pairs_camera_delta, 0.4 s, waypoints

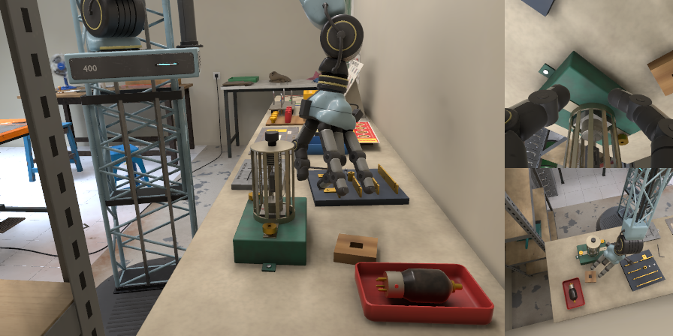R 128 15 803, -17 97 20, 50 26 -83, 41, tips 0 -33 175, 30 124 157, 0 32 178, -30 117 163. Base. Camera 380, -5 -95 -31

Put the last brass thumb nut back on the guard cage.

position x=-50 y=-10 z=+39 rotation rx=-1.2 ry=-31.0 rz=-10.3 grip=+1 thumb thumb_x=+0 thumb_y=-1 thumb_z=+0 index index_x=+0 index_y=-1 index_z=+1 middle middle_x=+0 middle_y=+0 middle_z=+0 ring ring_x=+0 ring_y=+4 ring_z=-4 | base forward=+0 left=+0 turn_left=+0.0
